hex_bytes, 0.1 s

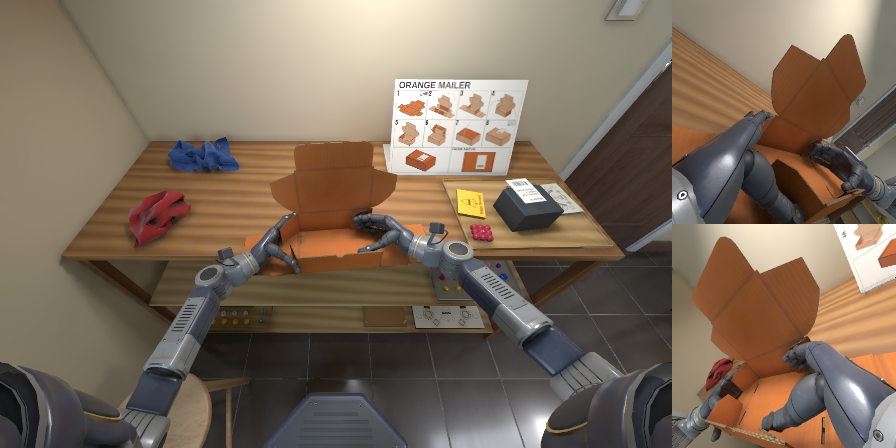R 64 554 421, -97 24 -7, -7 0 100, 86, tips 15 -3 125, 21 98 125, 4 98 125, -13 98 122, -28 99 105. L -86 568 411, 99 14 7, 5 10 -99, 96, tips 15 37 106, 21 -130 107, 4 -130 108, -13 -131 104, -31 -124 84. Base. Head 0 50. Camera 1411, 0 77 64, 100 0 0

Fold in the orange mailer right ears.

7E37FD79E80080080013A8008008008008008008008008008008008008008008007FF7FC7FC800800800000800800800800800800800800800800800800800800800800800800800800
